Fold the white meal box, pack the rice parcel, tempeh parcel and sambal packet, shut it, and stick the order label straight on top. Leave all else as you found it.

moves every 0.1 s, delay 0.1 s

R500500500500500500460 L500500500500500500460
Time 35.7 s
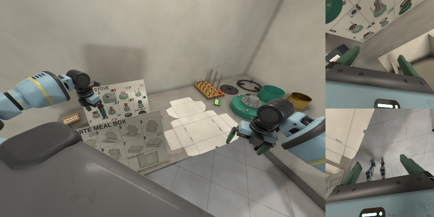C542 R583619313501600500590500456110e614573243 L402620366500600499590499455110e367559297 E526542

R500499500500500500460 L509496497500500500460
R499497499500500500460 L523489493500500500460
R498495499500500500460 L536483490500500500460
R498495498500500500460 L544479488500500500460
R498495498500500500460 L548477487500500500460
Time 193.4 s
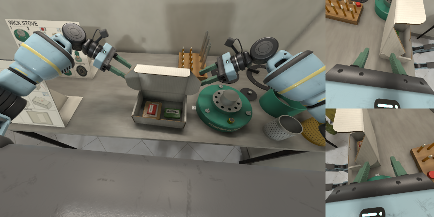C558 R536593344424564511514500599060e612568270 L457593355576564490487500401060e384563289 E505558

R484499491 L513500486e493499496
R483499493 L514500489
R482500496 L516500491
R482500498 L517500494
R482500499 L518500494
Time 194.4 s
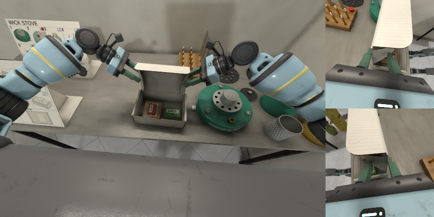C558 R518592340424565510514500599036e606568275 L474592346576564490487500401036e386564290 E505558

R492500507 L509501505
R495500506500500500490 L506500505500500500490
R498500505500500500490 L503501504500500500479
R499500503501501500493 L502500503
R500500502501501500494
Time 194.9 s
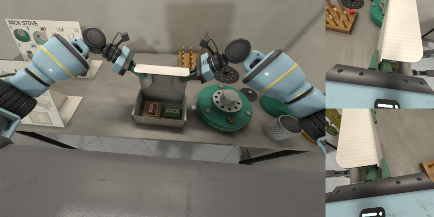C558 R515592343424565510513500599009e603568277 L477592348576564489486500401008e389565292 E505558

R500500500500500500518 L501500501500499500518
R501500498 L499500499
R502500495500501500539 L496500497501499500529
R507500492 L490500495
R512500491500501500523e513497491 L486500494500500500518e487497492
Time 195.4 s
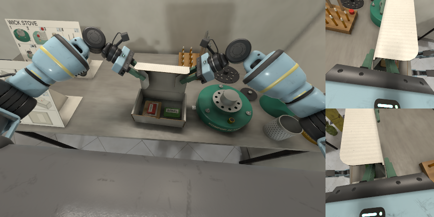C558 R516592342424565510514500599043e605568275 L476592347576564490486501401046e387565291 E505558

R517500493 L481500497e487496492
R521499495500500500460 L479499500e489497493
R529498496498501500460 L474500503499499500500e489498492
R533495496496503500460 L470499503499498500460e487497491
R523489496491507498465 L475494496496494501460
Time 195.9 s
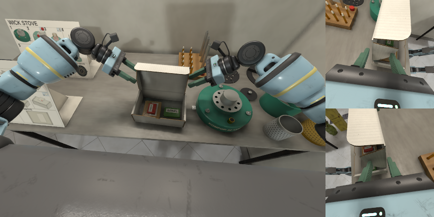C558 R526592339425565511515501599035e611567271 L466592347576564490487500401058e382563288 E505558

R508484497487510497500 L483489489494490502460
R500481497486511497500 L490486485493489502460
R500482498486511496500 L492486484492488502500
R501481498485511496500 L494486484491488502500
R501481498485511497500 L493486485491488503500
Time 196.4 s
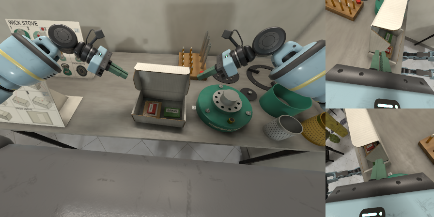C558 R532584337430571509532520593000e614560270 L457587341575566496504489401000e373560280 E505558

R500482498485511497500 L494487485492488503500
R499482498486512496500 L496487485492488502500
R498483498486512496500 L499489484492489502500
R496486500486511497500 L503491485492489502500
R492490502485511497500 L508493485492488502500
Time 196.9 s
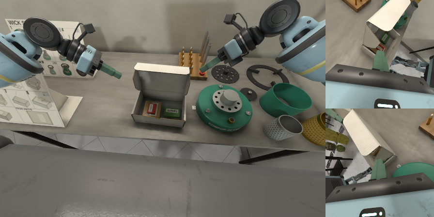C558 R532574336436577504553540575000e612552275 L455580333572570502527475407000e366554274 E505558

R488494504485511496500e485487513 L511495485492488502500
R485496506486511496500e483487514 L513495485492488502500
R484498507486512496500 L514495485492488502500e501491503
R483499506486512497500 L516496485492488502500
R483498507486511497500 L516496485492488502500
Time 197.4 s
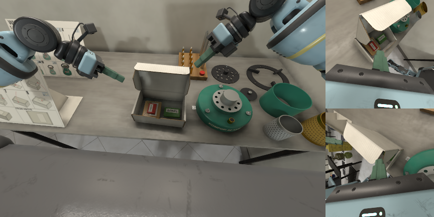C558 R524571339442581495571554546000e601545283 L461577324567574508550463421000e365550273 E505558

R483499507486511496500 L516497485491489502500
R482499507486512496500 L516498487491489502500
R482499506486512497500 L517500489492488503500
R483498507487511497500 L519501490492488503500
R483498507486511496500 L520501491492488502500
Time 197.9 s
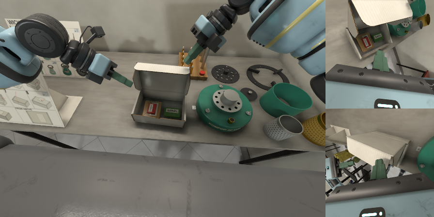C558 R515570342445582485581557514000e588542290 L470576317561579511567456440000e369548279 E505558

R483499507486512497500 L520502493492488502500
R483499506486512497500 L520503493492488502500
R483498507487512497500 L520504493492488502500
R483498507487511496500 L519503493492489502500e517494515
R484500506487510497500 L518503493493489502500
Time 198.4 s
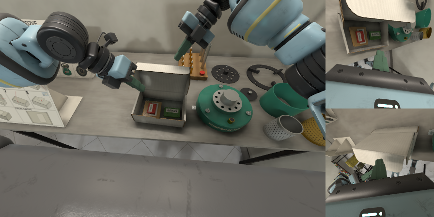C558 R506569346445580475584552482000e573539295 L481577313555583511580452464000e378546288 E505558

R488507505490508498500 L515502495494491502500
R493514503494506498500 L511502496495494501500
R497510501 L506500498497497501500
R499504500 L502500499
hold
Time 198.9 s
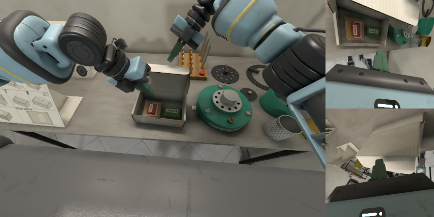C558 R501573347446579470583545467000e566541296 L487578311551585511585452478000e383545292 E505558

hold
R500506503
R499511505
R499512504
R499509500
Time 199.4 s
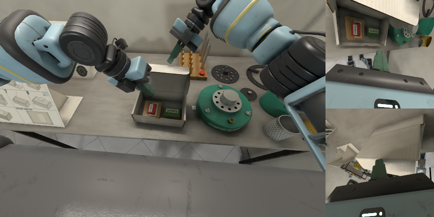C558 R501576349446579471583545467000e564542296 L487578311551585510585452478000e383546292 E505558

R499506492e512502499
R498504485
R497505479
R496506476499499500500
R496509473
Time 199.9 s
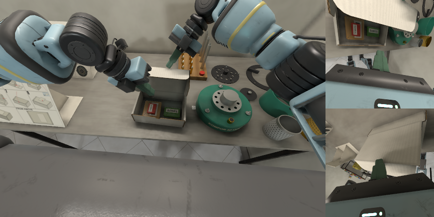C558 R500578344445579471583546467000e571544295 L487579311551585511585452478000e383546292 E505558

R496511470 L499502500
R495515468 L497509500500499499500
R495517469e521509493 L495519499
R496519471499500500500e519509493 L495530493
R496520476 L496539487
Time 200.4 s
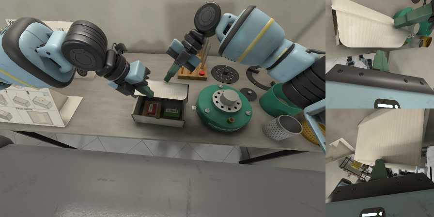C558 R498583327445578471583546468000e585549291 L485584310552585511584451478000e381550290 E505558

R497519480 L498543489
R498518483 L499541495
R499517486 L500534503e500514497
R499514489 L500526508e502508499
R499513491 L501519510
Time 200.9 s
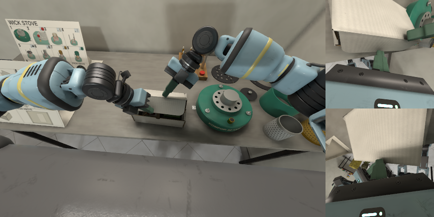C558 R496592317445578471583546467000e590554289 L485604307552585511584451478000e380559288 E505558

R499512492 L501513509501500501500
R500512493 L500509507
R500512493 L500507504
R499513493501500499500 L500507500
R499513493503500499500 L500507496
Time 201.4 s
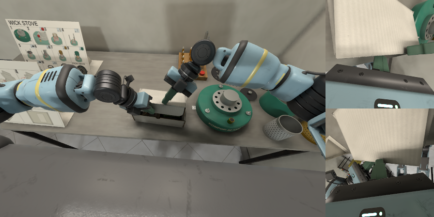C558 R496598314445578471583546467000e591557287 L485610310551585511585452478000e381561288 E505558

R500512494505499499500 L499507494
R500511495507499499500 L499506493
R500508496506500499500 L496502489
R500507496505500499500 L491497486500501500530
R500510496507500499500 L483491495503504503500
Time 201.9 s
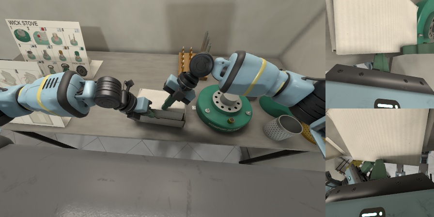C558 R495603311446582479583548472000e593558286 L484613306552585511585452478000e378562285 E505558

R500514495510500498500 L475487507506507506500
R500517495512500498500e505498498 L468484515508509508500
R500518496513500498500 L464481517509511510500
R500517497513500498500 L462479516510512510500
R500516497511499498500 L463478513510512510500e483478485
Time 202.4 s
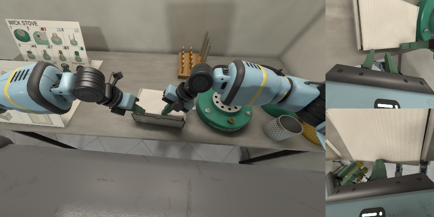C558 R495610309449586495585550481000e596558285 L470605310544589515585465462030e372555281 E505558

R500514498508499499500 L464477511509512511500
R500511498505500499500 L465475511509512511500
R500509499 L466474512510511510500
R500510499 L466474513510511510500
R500510499 L468473513510512511500
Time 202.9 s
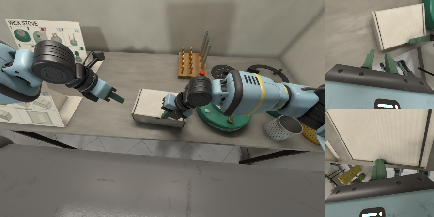C558 R495615309450586507586551488000e596560284 L451593317531592524578489439030e363545272 E505558

R500507499 L468472513510512511500
R500494500500499499500 L468471512510512510500
R501481501501497499500 L468472511510512510500
R503478505503492498500 L468472510510511510500
R506485509505487497500 L467472510510511511500
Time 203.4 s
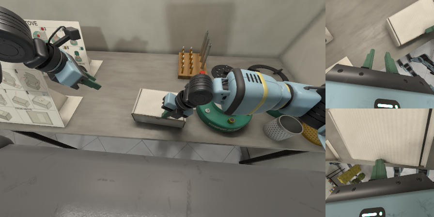C558 R496610309450587507586550492000e597557284 L432576324519591537560519422030e357539261 E505558

R507494511506484497500e498489503 L467474512510512511500
R507497511506483497500 L466476515510512511500
R507497511507483497500 L465478516510512510500
R508497510507483497500 L464481516510512510500
R508497510507483497500 L462484517510512511500
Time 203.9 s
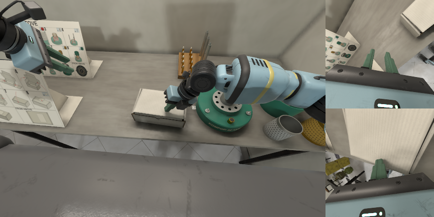C558 R499608314454589503587545520000e596553285 L416564330512587548539541417030e353538254 E505558

R507497511506483496500 L461487517511512511500
R507497511506483496500 L459490516511512511500
R507497510507484497500e498493502 L458492515510511510500
R508498510507484497500e498493502 L458492515510511510500
R508498510507484497500e497495502 L460493515510511510500
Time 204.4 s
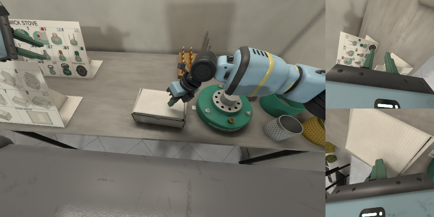C558 R503606319459591500578535552000e595551286 L395557339509578562512561422030e350539243 E505558

R507498510507483497500e497496502 L467495513508509509500
R507497511507483497500 L475496509506507507500
R508498510506483496500 L486498505
R508497510506484496500 L495498502501501501500
R507498510507484497500
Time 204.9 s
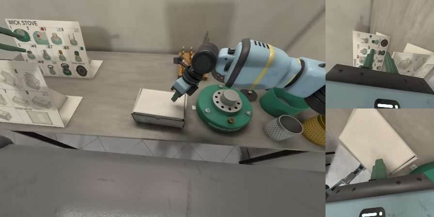C558 R507605325466594499557521579000e593548288 L379554345509571570492571430030e349539237 E505558

R507498511507484497500 L501500500
R508497510507483497500
R508497510507483496500
R507498510506484496500e496493502
R507498510506484497500
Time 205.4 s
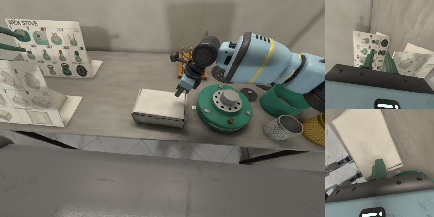C558 R511603331472596502531507595000e592546288 L379554345509571570492571430030e349539237 E505558

R506498508505487498500
R505499506504490498500
hold
hold
R500500500500500500500
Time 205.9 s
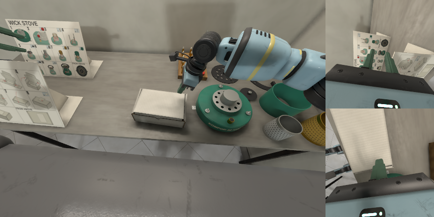C558 R514603334474597503514500599000e592546289 L379555345509571570492571430030e349539237 E505558

hold
hold
R490502489
R479504478
R471505471
R469505469500501500500e486499506
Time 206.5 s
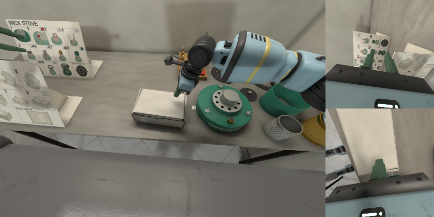C558 R506604326474597504514500599000e589546289 L379555345509571570492571430030e349539237 E505558

R469506468
R471508470
R477513478500500500500
R486517487
R493517493 L500500500
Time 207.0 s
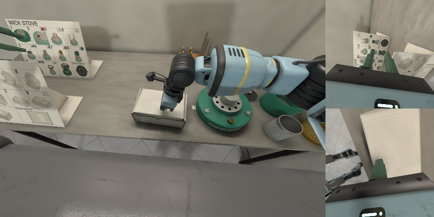C558 R494609314474597504515500599000e583548292 L379554345509571570492571430030e349539237 E505558

R497514497
R499512500
R500512500
R500512500
R500511500
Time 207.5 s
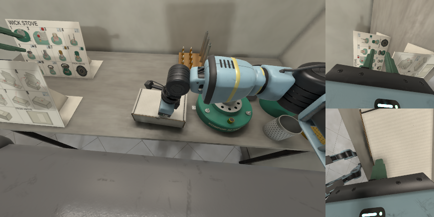C558 R492616312474597504515500599000e581553292 L379554345509571570492571430030e349539237 E505558

R500507500
hold
hold
hold
R500498500e499495501
R500489501
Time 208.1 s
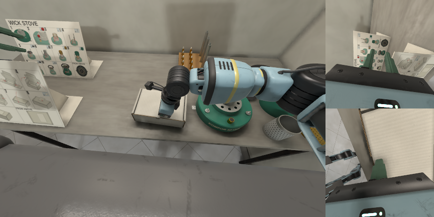C558 R492616313474597504515499599000e581553292 L379554345509571570492571430030e349539237 E505558

R502481503
R507479505
R516481510
R523483515
R525486517
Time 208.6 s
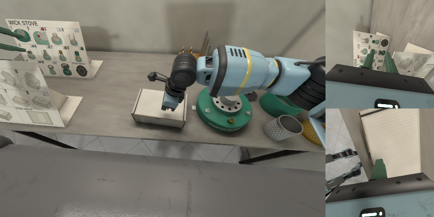C558 R497607316474597504515500599000e584548292 L379554345509571570492571430030e349539237 E505558

R520489514
R511494507
hold
R500500500
hold
hold
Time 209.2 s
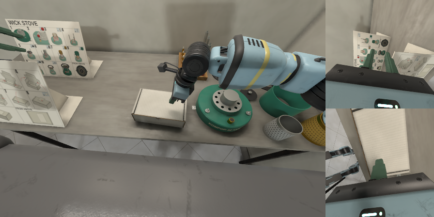C558 R504603320475597504515500599000e590546289 L379554345509571570492571430030e349539237 E505558

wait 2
B500503500
B500506499
B501509499
B501512499
B501515499
B501518498
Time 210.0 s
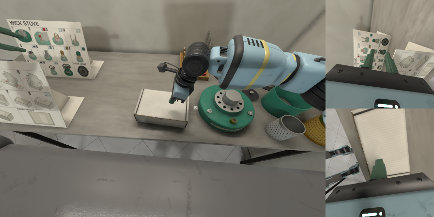C558 R504604320474597504515500599000e589546289 L379554345509571570492571430030e348539237 E505558

B501521497
B501524497
B501526497
B502528497
B502530497
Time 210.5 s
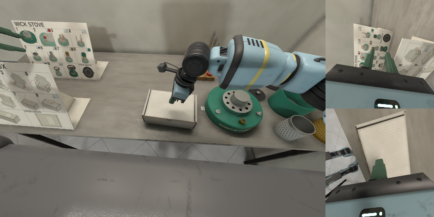C558 R504603320475597504515500599000e588546290 L379554345509571570492571430030e347539238 E505558

B502532497
B502534496
B502536496
B502537496
B502538496
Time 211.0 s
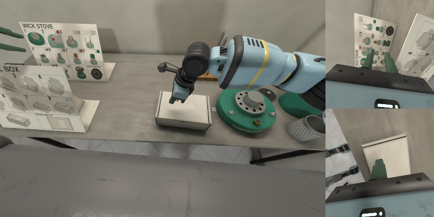C558 R504603320474597504515500599000e589546289 L379554345509571570492571430030e349539237 E505558

B502539496
B502540496
B502540496
B502540495
B502540495
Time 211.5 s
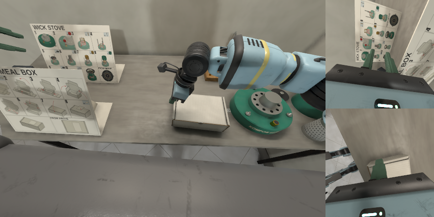C558 R504604320475597504515500599000e588546289 L379554345509571570492571430030e347539238 E505558

B502540496
B502539496
B502538496
B502537496
B502536496
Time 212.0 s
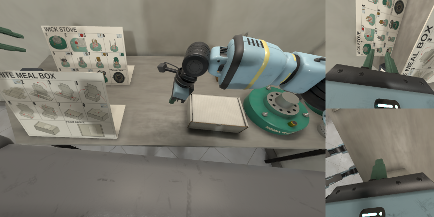C558 R504604320475597504515500599000e588546290 L379554345509571570492571430030e347539238 E505558

B502534496
B502532496
B502531497
B502529497
B501526497
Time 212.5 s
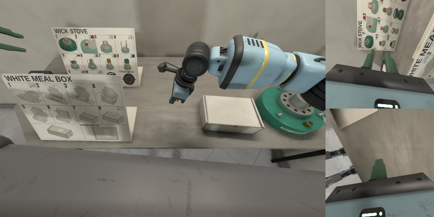C558 R504604320475597504515500599000e588546289 L379554345509571570492571430030e347539238 E505558

B501524497
B501522498
B501519498
B501516498
B501513499
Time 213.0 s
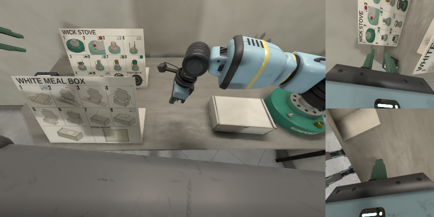C558 R504604320475597504515500599000e590546289 L379555345509571570492571430030e349539237 E505558

B501510499
B500507499
hold
hold
hold
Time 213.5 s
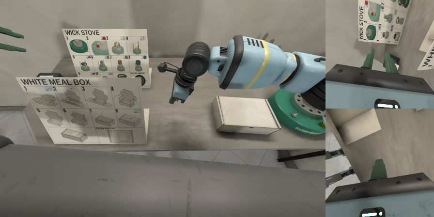C558 R504604320475597504515500599000e590546289 L379555345509571570492571430030e349539237 E505558

hold
hold
hold
hold
hold
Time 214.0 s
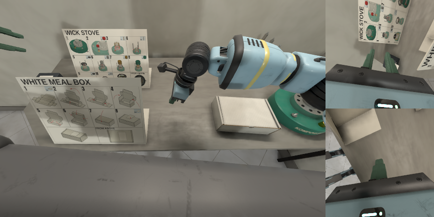C558 R504604320475597504515500599000e590546289 L379554345509571570492571430030e349539237 E505558

L487509499500499500500
L473519498
L462526497500498500500
L459530496500497500500
L457531496500497500500
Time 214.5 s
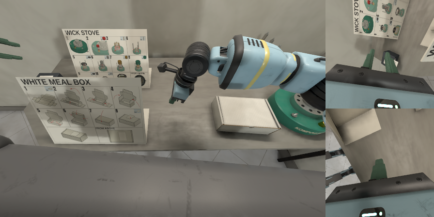C558 R504603320475597504515500599000e590546289 L365564344507571570494571430030e348540231 E505558

L456531496500497501500
L455531496
L456531496500498500500
L457530496500497500500
L459528496500497500500
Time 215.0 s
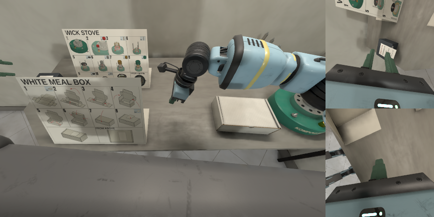C558 R504603320475597504515500599000e590546289 L342581342504571570497571429030e348540227 E505558

L465524497500498501500
L474519498500498501500
L486510499
hold
hold
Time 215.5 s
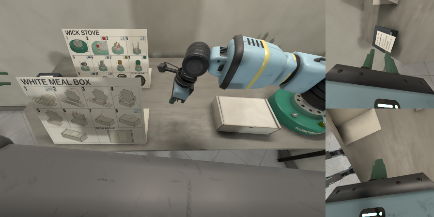C558 R504604320475597504515500599000e590546289 L330589342502571571498571429030e348541228 E505558

hold
hold
R501500500 L501500501
R502500500 L502500501 B499501500
R504500501 L504500502 B499503501
R505500501 L505500502 B499504501
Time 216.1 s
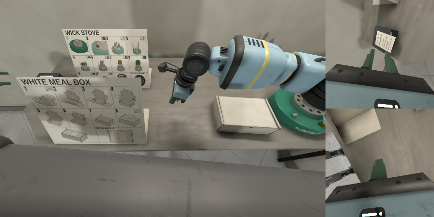C558 R504604320475597504515500599000e590546289 L331589342501571571498571429030e347541228 E505558

R505500502 L506500503 B498505501
R507500502 L508500504 B497506501
R509500502500501500500 L509500504 B497507502
R510500501 L509500504500501500500 B497508502
R511500502 L511500505 B497509502
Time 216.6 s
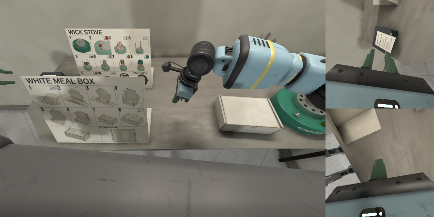C558 R508604321475597504515500599000e593546288 L335589344502571571498571429030e347541229 E505558

R512500503 L513500506 B497510502
R513500503500501500500 L514500507 B496511503
R514500503 L514500507500501500500 B495512503
R514500503 L515500506 B495512503
R515500503 L516500507 B495513503
